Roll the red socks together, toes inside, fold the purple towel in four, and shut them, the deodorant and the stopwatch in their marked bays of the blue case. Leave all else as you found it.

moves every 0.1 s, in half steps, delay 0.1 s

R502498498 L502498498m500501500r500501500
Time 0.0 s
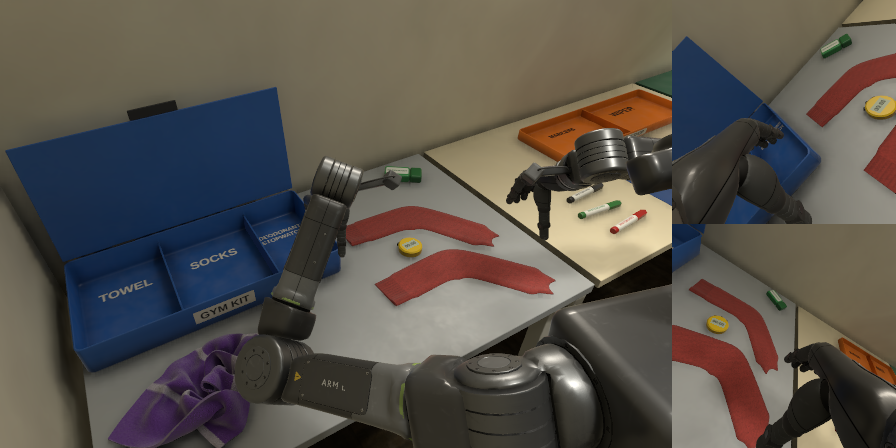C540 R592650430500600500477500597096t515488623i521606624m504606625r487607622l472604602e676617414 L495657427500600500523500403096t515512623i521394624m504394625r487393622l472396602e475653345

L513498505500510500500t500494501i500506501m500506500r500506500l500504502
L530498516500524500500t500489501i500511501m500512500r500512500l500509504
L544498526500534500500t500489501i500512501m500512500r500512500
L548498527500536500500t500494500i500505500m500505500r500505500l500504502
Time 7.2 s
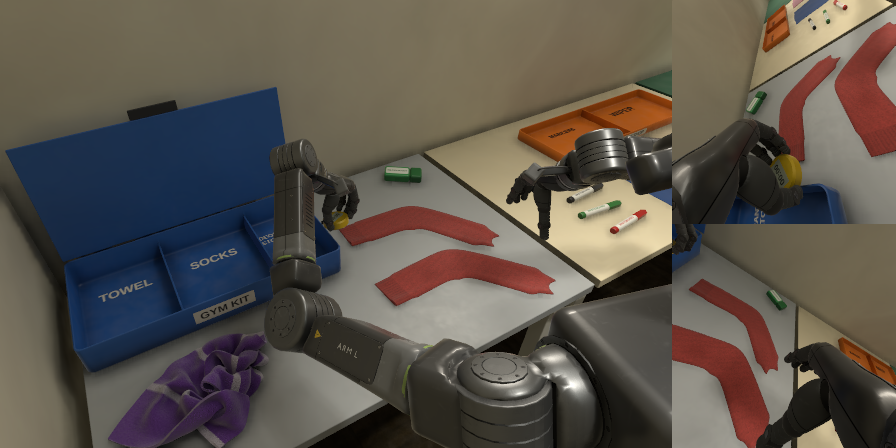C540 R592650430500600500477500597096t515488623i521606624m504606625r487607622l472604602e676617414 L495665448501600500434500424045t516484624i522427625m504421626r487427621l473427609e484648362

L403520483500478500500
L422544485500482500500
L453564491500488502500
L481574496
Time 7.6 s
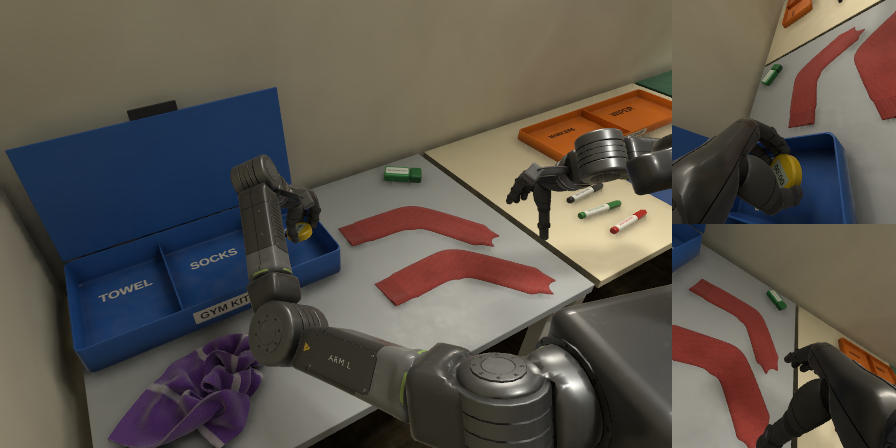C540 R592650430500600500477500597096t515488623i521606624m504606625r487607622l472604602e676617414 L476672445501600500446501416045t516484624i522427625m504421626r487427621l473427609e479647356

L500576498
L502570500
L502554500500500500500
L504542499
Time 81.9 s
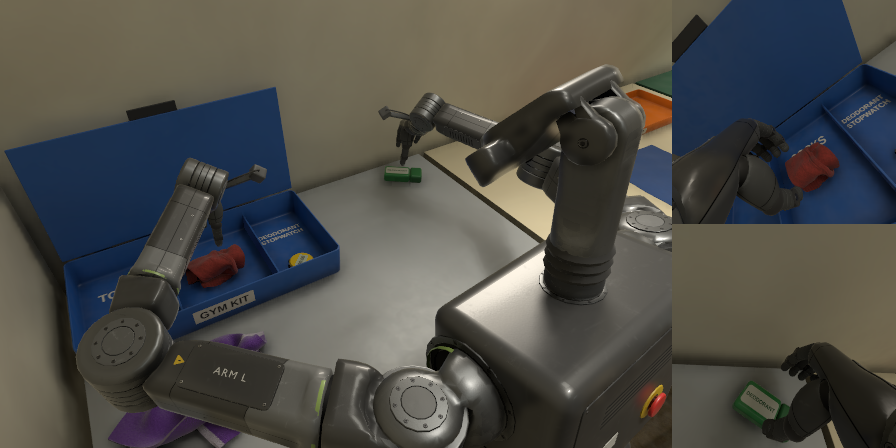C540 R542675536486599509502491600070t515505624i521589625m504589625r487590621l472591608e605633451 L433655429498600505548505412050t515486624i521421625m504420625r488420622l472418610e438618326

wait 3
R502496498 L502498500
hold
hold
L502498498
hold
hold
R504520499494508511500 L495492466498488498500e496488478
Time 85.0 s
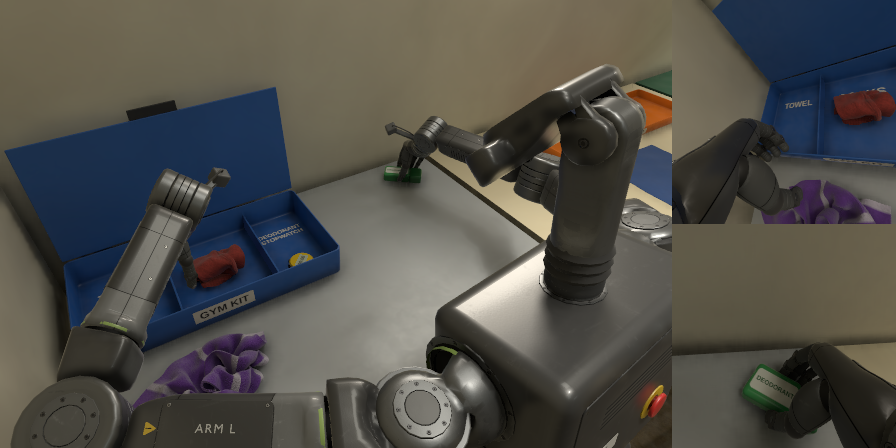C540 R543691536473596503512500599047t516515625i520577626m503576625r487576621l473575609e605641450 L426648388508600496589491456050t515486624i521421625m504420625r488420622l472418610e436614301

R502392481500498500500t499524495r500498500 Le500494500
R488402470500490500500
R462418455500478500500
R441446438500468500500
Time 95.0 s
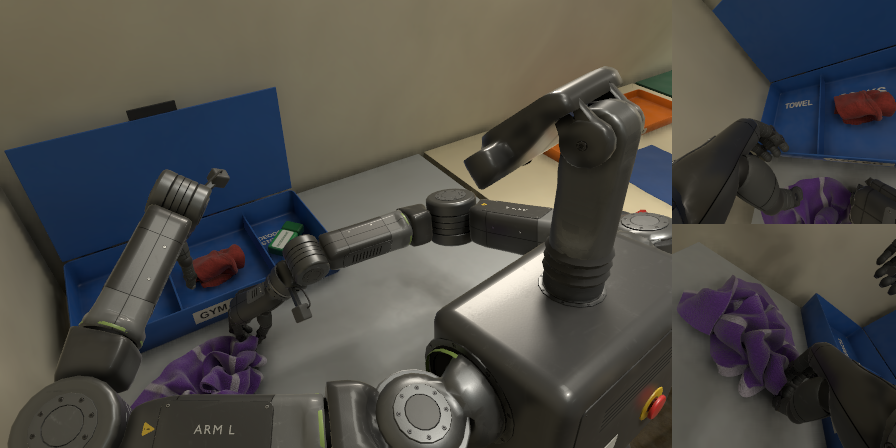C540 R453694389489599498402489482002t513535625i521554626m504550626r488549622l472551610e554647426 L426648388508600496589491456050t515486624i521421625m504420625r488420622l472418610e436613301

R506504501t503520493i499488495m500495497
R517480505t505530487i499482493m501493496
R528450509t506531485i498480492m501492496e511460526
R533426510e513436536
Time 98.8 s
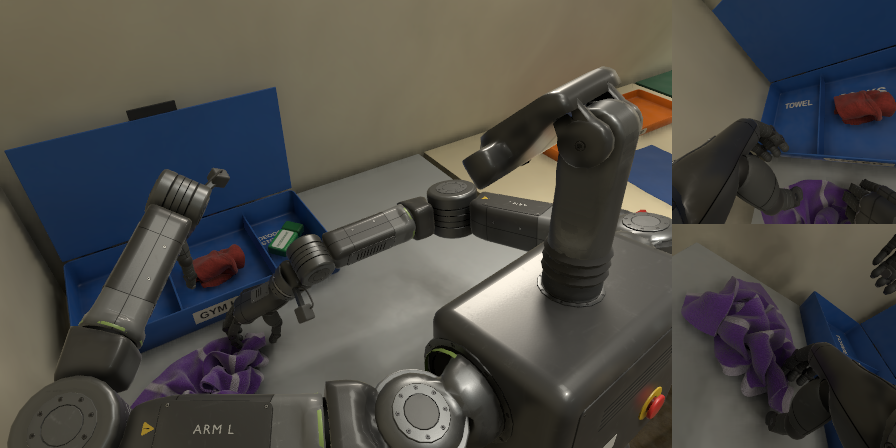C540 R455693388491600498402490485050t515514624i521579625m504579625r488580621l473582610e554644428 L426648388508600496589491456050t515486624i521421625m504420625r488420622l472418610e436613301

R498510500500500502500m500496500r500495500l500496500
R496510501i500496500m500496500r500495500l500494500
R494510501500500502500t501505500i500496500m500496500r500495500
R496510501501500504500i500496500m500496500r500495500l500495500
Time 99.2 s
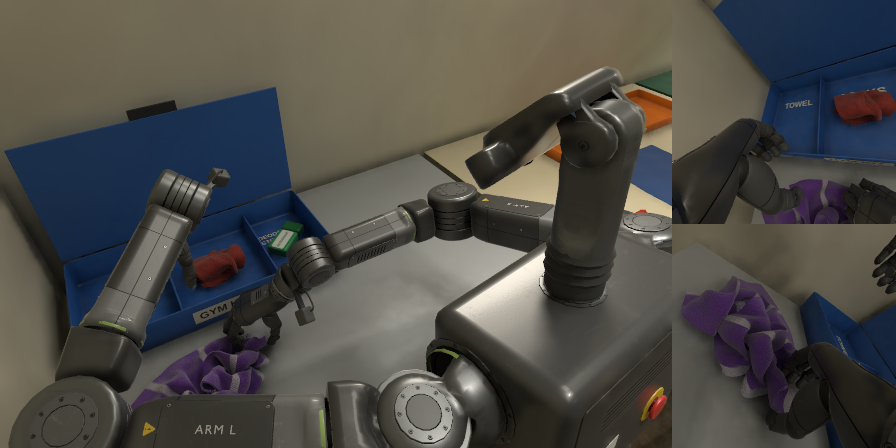C540 R454693388489599498402489485045t514515624i521575625m504574625r488574622l473577609e554644427 L426648388508600496589491456050t515486624i521421625m504420625r488420622l472418610e436613301

R496510501t501506500i500496500m500496500r500495500l500495500
R496510501499500504500i500496501m500496501r500495500l500495500
R496510501499500506500t500506500m499496500r500495500l500495500
R496510501500502508500t500507500i500496500m499495500r500495500l500495500
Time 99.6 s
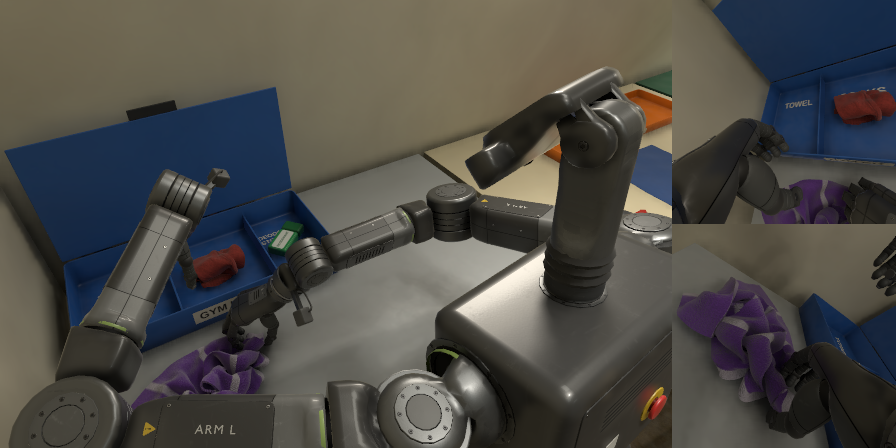C540 R453693387488599498402488485038t515516625i521569625m505569625r488567622l473570609e554645427 L426648388508600496589491456050t515486624i521421625m504420625r488420622l472418610e436613301

R496512501500502508500i500494500m500495500r500495500l500495500
R496512501500500508500t500507500m500495500r500495500l500495500e504508499
R496512501500500508500t501507500i500495500m500495500r500495500l499495500
R496512501498500511500t501508500i500494500m500495500r500495500l499495500
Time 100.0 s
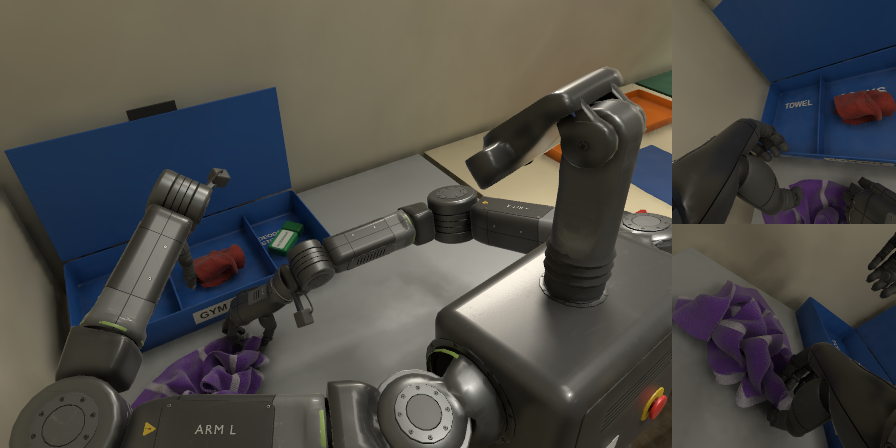C540 R452693387483599497403483485029t514519625i521563626m504563625r488561622l473563609e554645427 L426648388508600496589491456050t515486624i521421625m504420625r488420622l472418610e436613301

R498512500498500511500t500507500i500494500m500495500r500495500l500495500
R500514500500500508500t500507500i500494500m500495500r500495500l500495500
Rt500507500i500493500m500494500r500495500l500495500
Rt500507500i500493500m500494500r500495500l500495500
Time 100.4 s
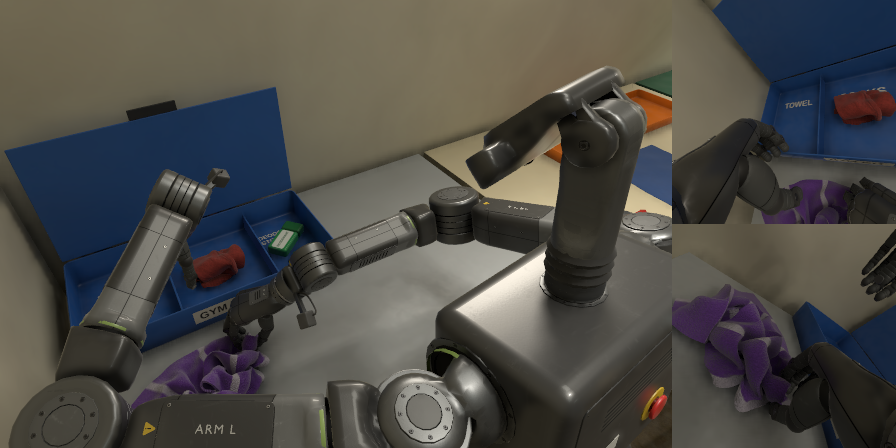C540 R451693387478597497404478485016t515526625i521558626m504558626r488554622l472557609e556647427 L426648388508600496589491456050t515486624i521421625m504420625r488420622l472418610e436613301

Rt500507499i500491498m500493499r500495500l500495500
Rt500503500i500496499m500492499r500495500l500495500
Rt500504500i499497499m501494499r500497500
Rt501516496i499489496m501494497
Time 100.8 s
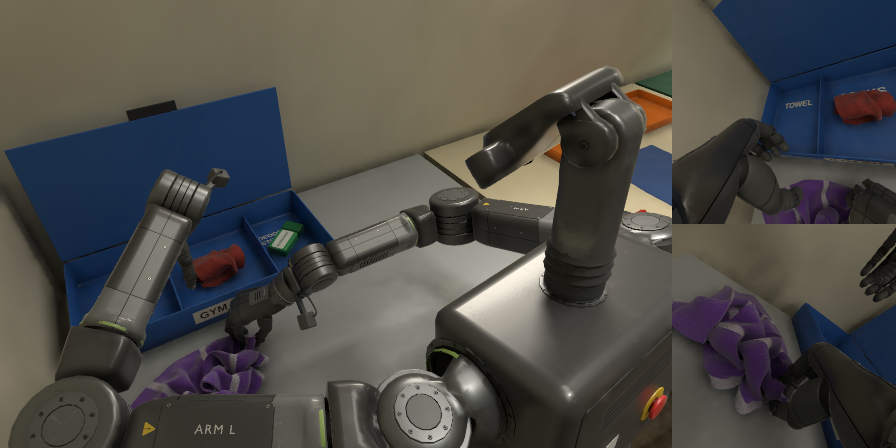C540 R450693387477597497404476485010t515528625i522552626m503553627r487548622l472551609e556647427 L426648388508600496589491456050t515486624i521421625m504420625r488420622l472418610e436613301

R509498502t502529490i498483493m501491494
R517470505t504537484i497479490m501488493
R524442507t503536485
R530424506
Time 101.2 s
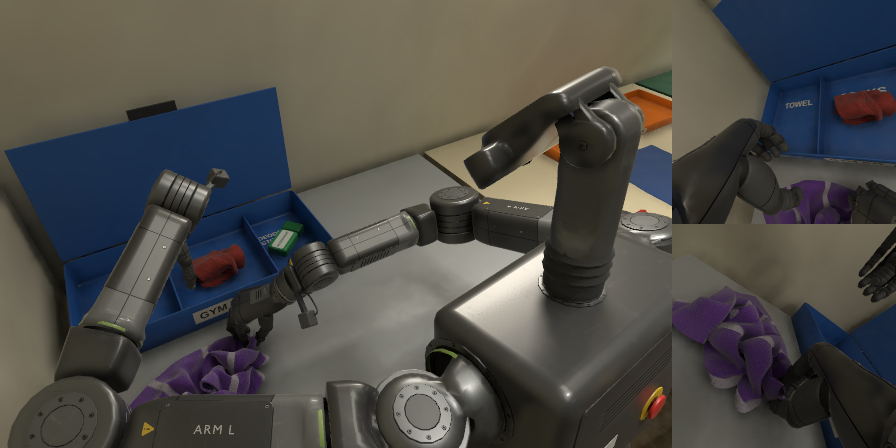C540 R451691387477597497404477485005t516531625i522549625m504552626r487547622l472549609e557647428 L426648388508600496589491456050t515486624i521421625m504420625r488420622l472418610e436613301

R525438503
R513466502
hold
hold
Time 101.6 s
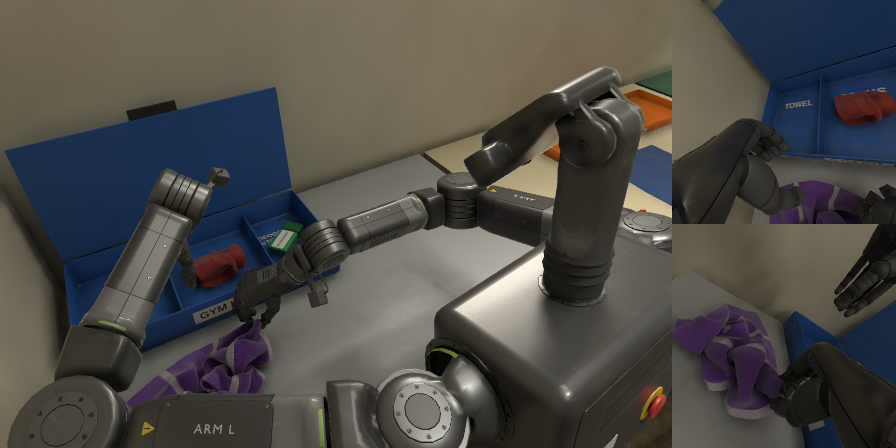C540 R456680389477597497404477485005t516532625i522550626m504553627r487547622l472549609e559642432 L426647388508600496589491456050t515486624i521421625m504420625r488420622l472418610e436613301

hold
hold
B497499498
B487497492
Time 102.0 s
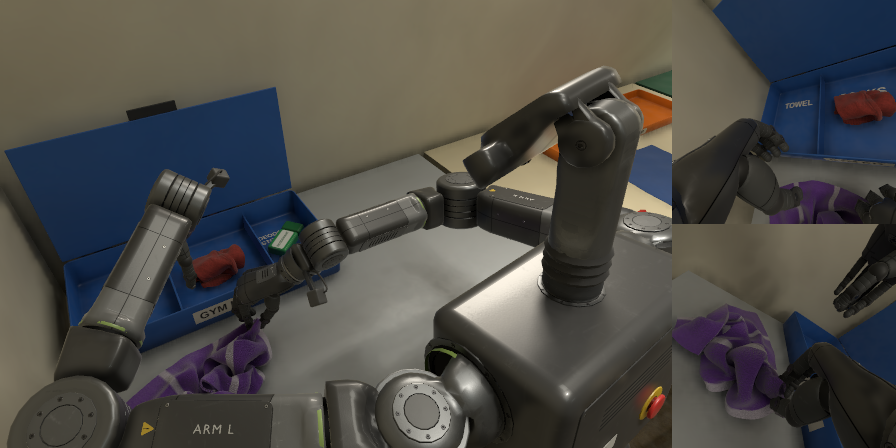C540 R455680389477597497404477485005t516532625i522550626m504553627r487547622l472549609e559641432 L426648388508600496589491456050t515486624i521421625m504420625r488420622l472418610e436613301

B472494483
R509494496500500502500 B457492475
B449490471
L507494495500500502500 B448490471
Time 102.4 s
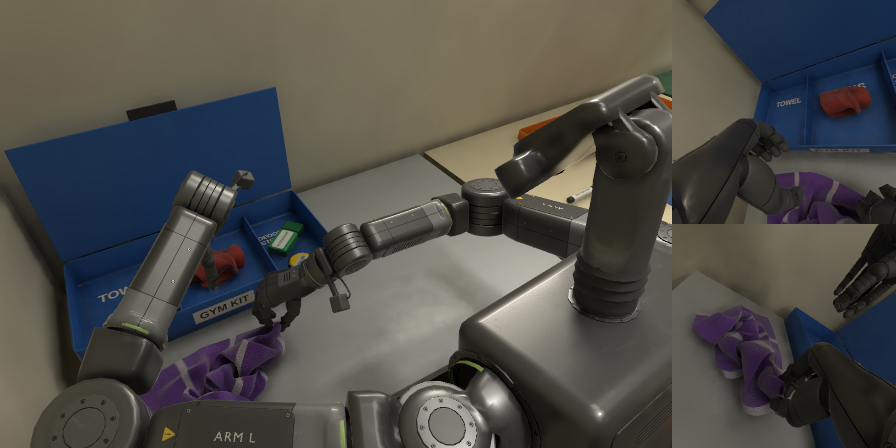C540 R468680386477597498403477490005t516532625i522550626m504553627r487547622l472549609e572641426 L439648387508600496587491451050t515486624i521421625m504420625r488420622l472418610e443613300

R500500500 B456491474
B469494481
hold
hold
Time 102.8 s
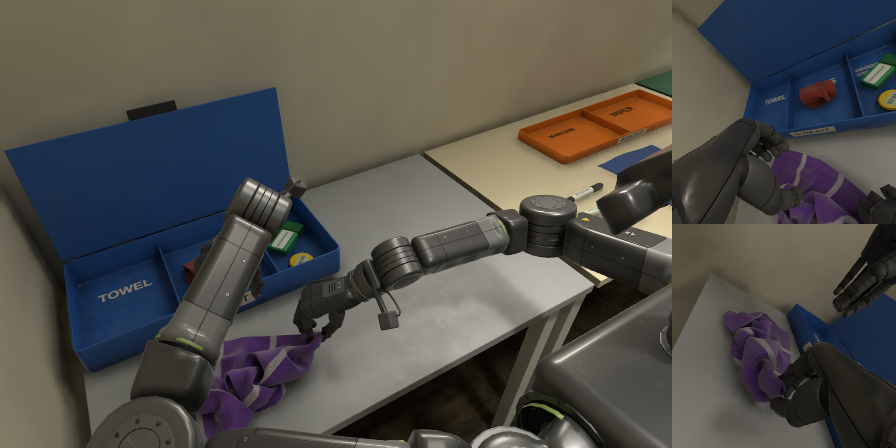C540 R486679380476597500403476497005t515532625i522550626m504553627r487547622l472549609e592642412 L456647383507600496583492445050t515486624i521421625m504420625r488420622l472418610e455613297

hold
hold
hold
R507492495
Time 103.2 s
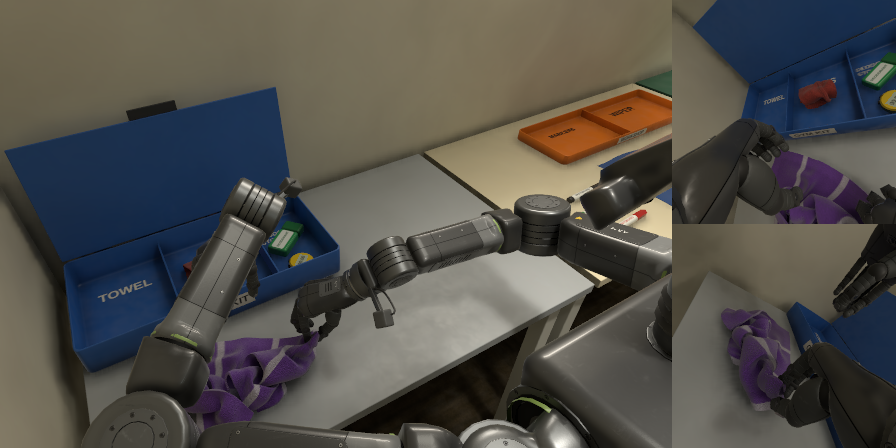C540 R484681381477597499403477497005t515532625i522550626m504553627r487547622l472549609e592642412 L454648384508600495583491445050t515486624i521421625m504420625r488420622l472418610e454613297

hold
hold
hold
hold
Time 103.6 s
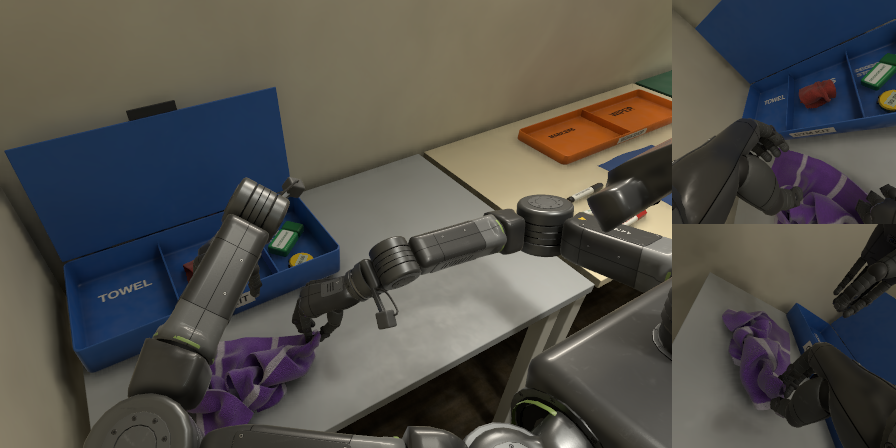C540 R484680381477597499403477497005t515532625i522550626m504553627r487547622l472549609e592642412 L455648384508600495583491445050t515486624i521421625m504420625r488420622l472418610e455613296

L504496499
R522496506500508498500
R552494516498520492500
R577492525495532487500
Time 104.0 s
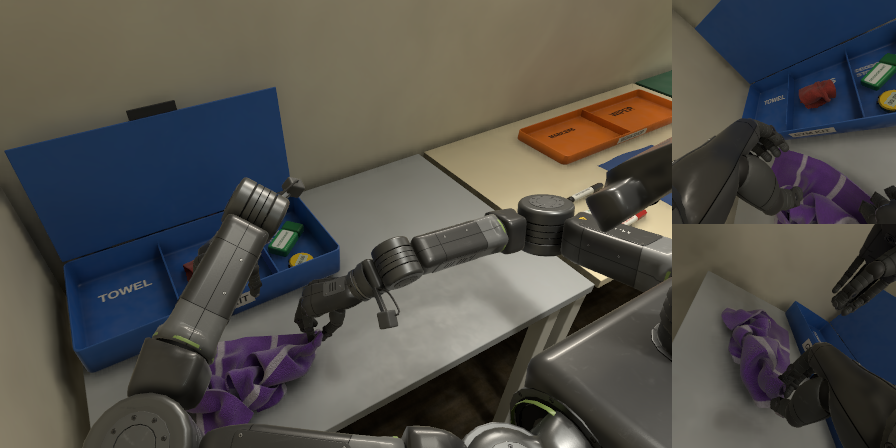C540 R487680382478597500403478500005t515532625i522550626m504553627r487547622l472549609e593642412 L455648384508600495583491445050t515486624i521421625m504420625r488420622l472418610e455613297

R587490527495536487500
R587492529497536486500e546492523
R587492529497534484500e543486522
R588492531495534485500e545486522
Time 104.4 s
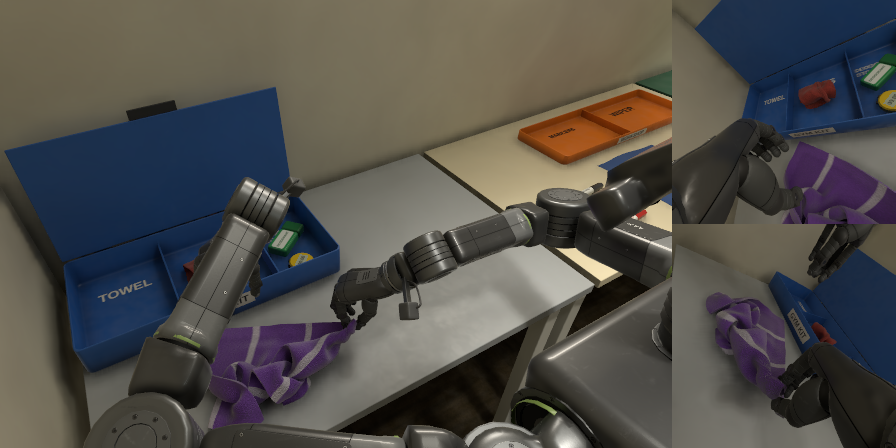C540 R504679388487599502404487525004t514532625i522549625m504553627r487547622l472549609e603642417 L455648384508600495583491445050t515486624i521421625m504420625r488420622l472418610e455613297

R591492535495534487500
R593492538498532488500
R592492541498528488500
R590492543498526490500
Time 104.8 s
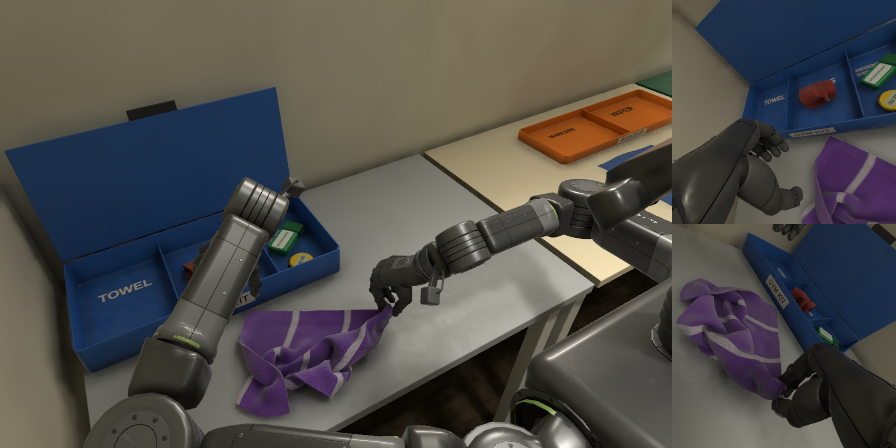C540 R522677395495600501411495546004t513532625i522549625m504553627r487547622l472549609e614640422 L455648384508600495583491445050t515486624i521421625m504420625r488420622l472418610e455613297

R591492545498524492500e577486515
R589492547499520496500e584484512
R588490552500516498500
R588492552500516498500 L516504509500506502500
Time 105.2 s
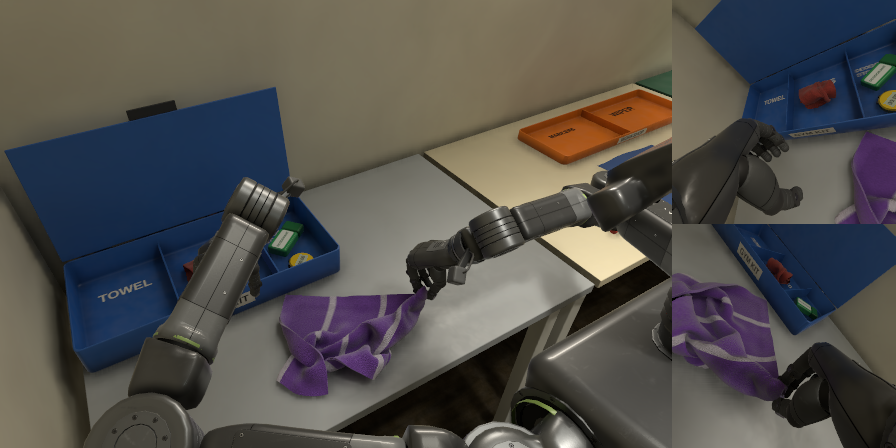C540 R540676405499600501420499560004t512532625i522549625m504553627r487547622l472549609e630638425 L455648384508600495583491445050t515486624i521421625m504420625r488420622l472418610e455613296

R588492552500514498500 L542512526502520502500
R588494552500514498500 L565518540503530504500
R586492552500514500500 L572520543505532503500
R586492552500514500500e595480477 L572520543505532503500
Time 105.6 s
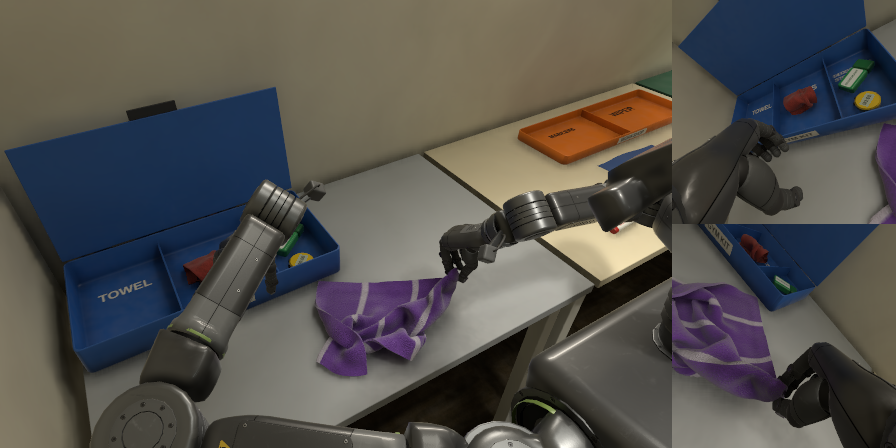C540 R558675416500600500426500568004t512532625i522549625m504553627r487547622l472549609e649636424 L464651390505600496575493434050t515486624i521421625m504420625r488420622l472418610e455614300

R586490552500514500500e594476471 L572520543505532503500
R586490552500514498500e589478468 L570520543505532503500
R586492552500514498500e584482463 L570522543505534503500
R586492552500514500500e581482457 L570522543505534503500
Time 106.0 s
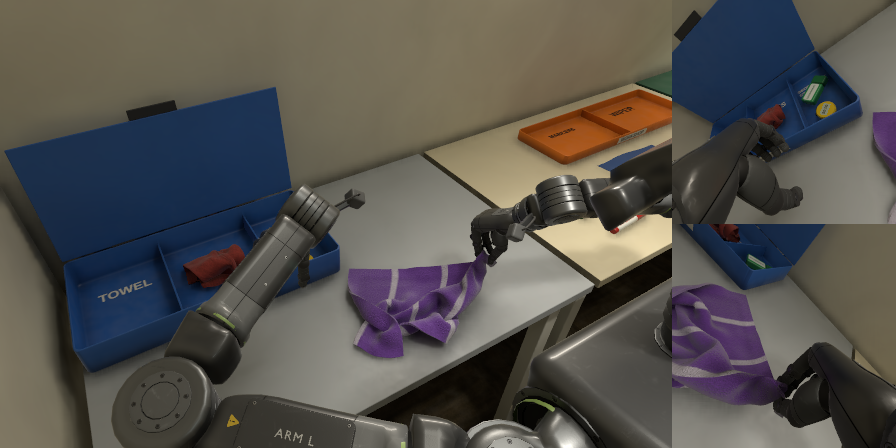C540 R575673426500600500433500575004t511533624i522549625m504553627r487547622l472549609e669632418 L478655399502600498558497419050t515486624i521421625m504420625r488420622l472418610e456616307

R586492552500516500500e576480454 L570522543503532504500
R567494540500512500500 L553518532503524504500
R535496522 L528508517502514502500
R509498502
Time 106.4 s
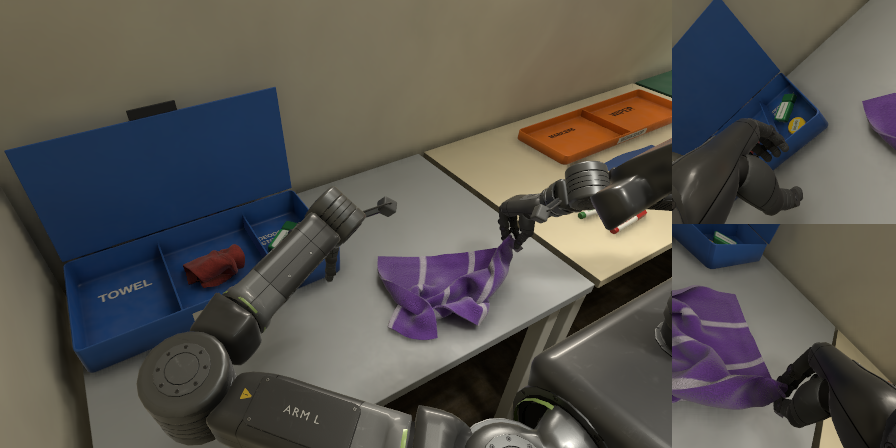C540 R591672436500600500440500580003t511533624i522549625m504553627r487547622l472549609e684629409 L490660407499600500540500409050t515486624i521421625m504420625r488420622l473418610e458618316

hold
hold
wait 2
R498498498
hold
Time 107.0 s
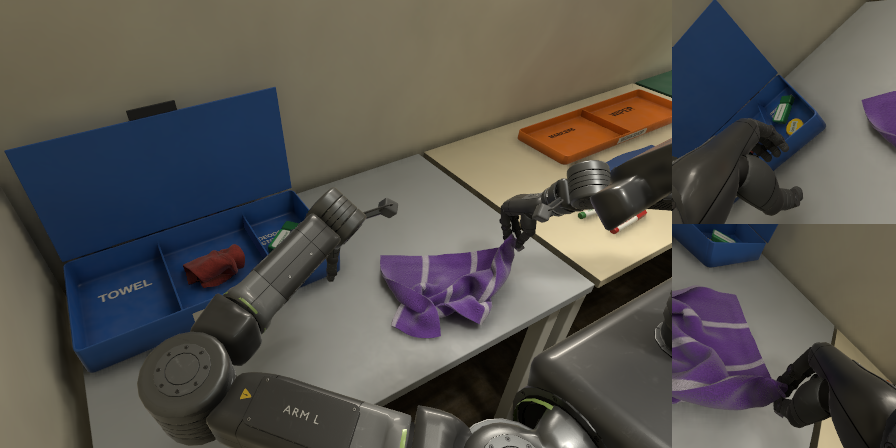C540 R591672436500600500440500580003t511533624i522549625m504553627r487547622l472549609e685628409 L490660407500600500540500408050t515486624i521421625m504420625r488420622l472418610e458618317

hold
hold
L527512525500508500500t500499500i500501500m500501500r500501500l500501500
L558526554500518500500e522506561
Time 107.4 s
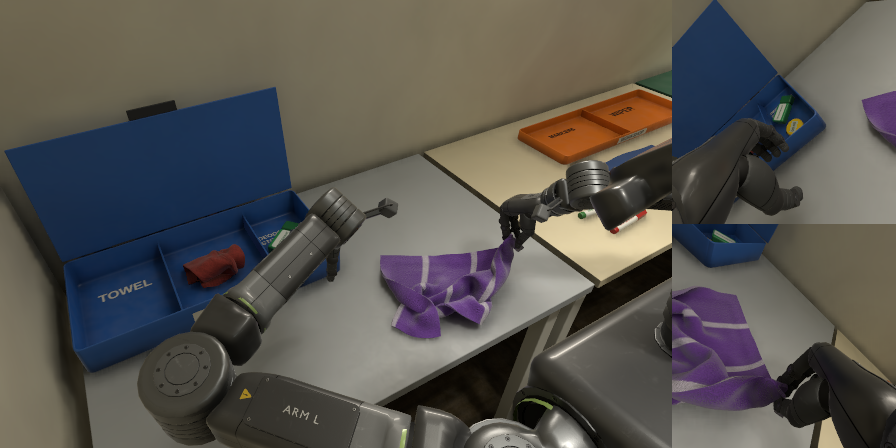C540 R591672436500600500440500580003t511533624i522549625m504553627r487547622l472549609e684629409 L490660407500600500540500408050t515486624i521421625m504420625r488420622l472418610e458618317

L575534569500524500500
L571532569500524500500m500501500
L571534567500524500500
R499496496 L570534565500524500500
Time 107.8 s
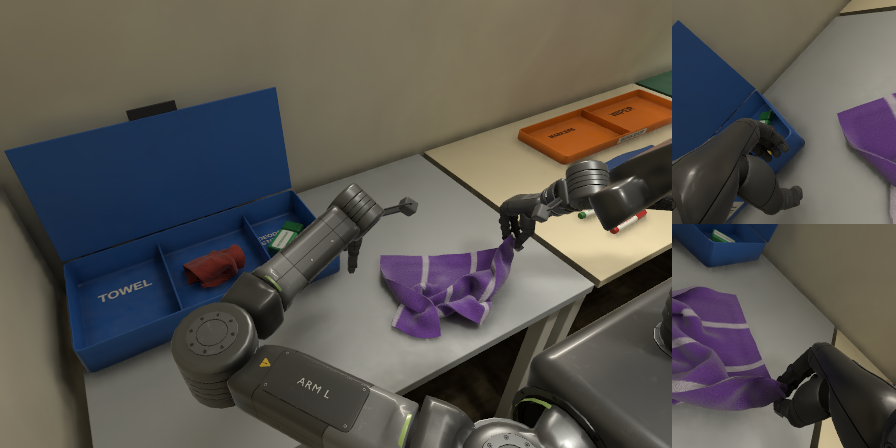C540 R591673436500600500440500580003t511533624i522549625m504553627r487547622l472549609e684629409 L503666420500600499526499403048t515485624i521422625m504421625r488421622l472419610e464620330

L572532565500524500500e551516571
L570532565500522500500e551514563
L571532567502522500500e558516564
L568536564502522500500
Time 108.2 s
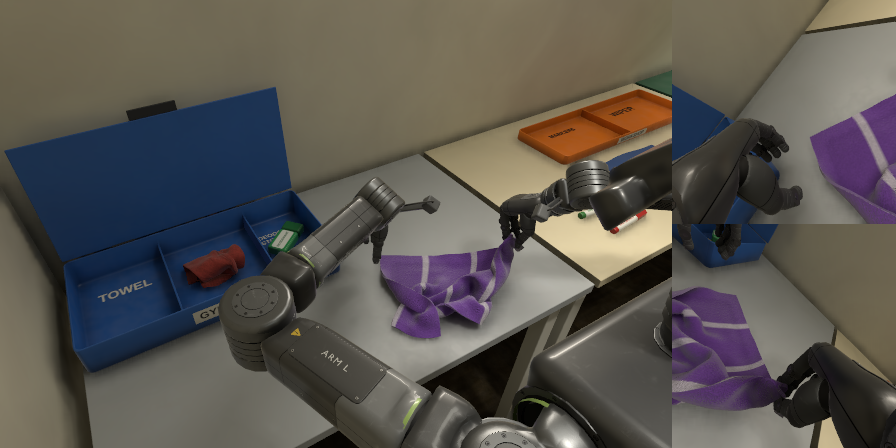C540 R591672436500600500440500580003t511533624i522549625m504553627r487547622l472549609e684629409 L517673434500600498509498400048t515485624i521422625m504422625r488421622l472419610e474624345

L555544550502518500500
L540552535500514500500
L520554518500508500500
L507552507
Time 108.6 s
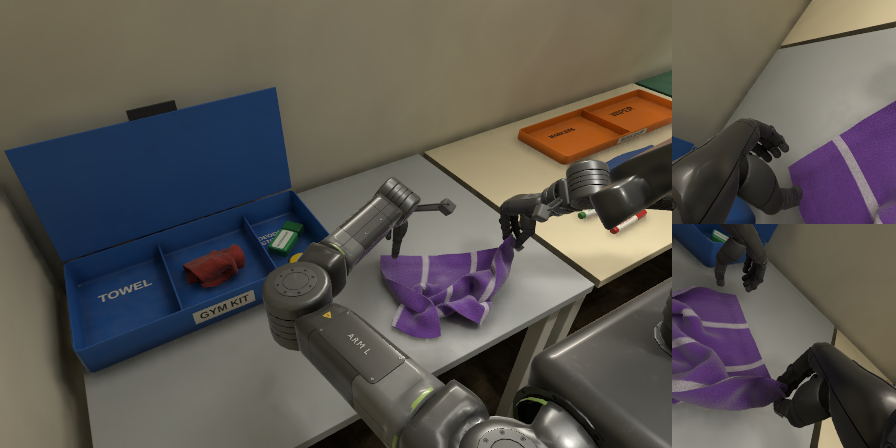C540 R591673436500600500440500580003t511533624i522549625m504553627r487547622l472549609e684629409 L529683445499600498496498400048t515485624i521422625m504422625r488421622l472419610e485629355

L500550500
L500546498t500497500i500503500m500503500r500503500l500501500
L499528496t500495500i500505500m500505500r500505500l500503500
L498510492m500505500r500505500
